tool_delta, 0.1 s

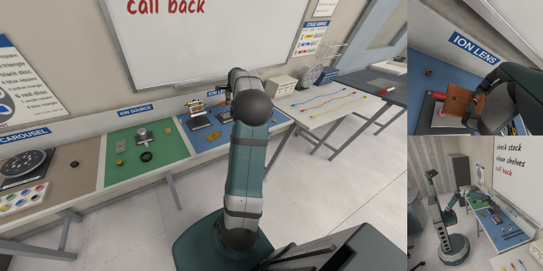R 147 444 760, 3 100 2, 6 -2 100, 5, tips 19 32 108, 18 58 109, 6 44 63. Base. Head -27 44. Camera 566, 0 69 72, 100 0 0

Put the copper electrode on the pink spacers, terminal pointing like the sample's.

R483513510499500503495t501522486i505478484m500500500 B500500500
